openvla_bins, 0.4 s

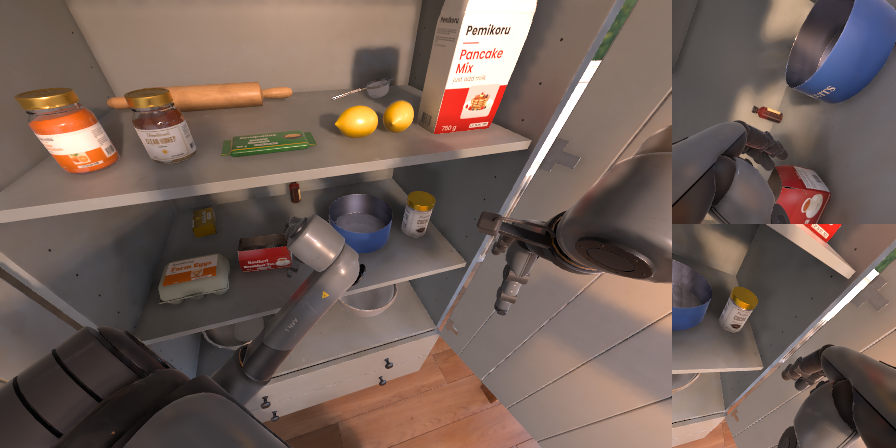R 263 80 384, 0 76 65, 49 -57 66, 96, tips 17 -13 122, 29 106 123, 6 107 125, -18 107 121. L -100 69 606, -45 58 68, -7 74 -67, 94, tips 17 11 122, 28 -100 125, 6 -100 125, -17 -100 121. Camera 551, 0 -76 -65

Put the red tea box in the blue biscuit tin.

128 128 128 128 128 128 255 128 128 128 128 128 128 128 128 128 128 128 128 76 108 147 145 88 130 238 128 126 128 128 128 128 128 128 128 128 128 128
